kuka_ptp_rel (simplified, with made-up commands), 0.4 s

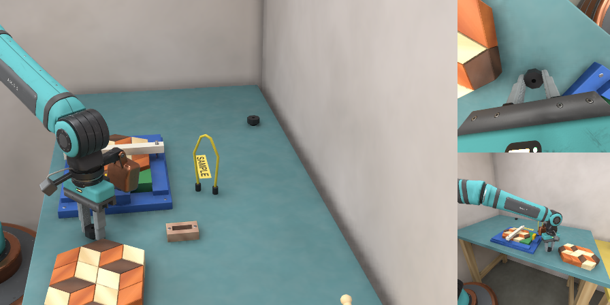R joints 67 6 103 0 70 -94, 313 -596 17, 0 -1 -100, -45 89 0, 33. Base. Camera 111 -1746 757, 37 82 -44, 91 -41 0

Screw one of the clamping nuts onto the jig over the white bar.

PTP_REL {A1 -1.01, A2 -1.28, A3 -2.50, A4 -0.05, A5 3.85, A6 -2.52}
GRIP(22.4)
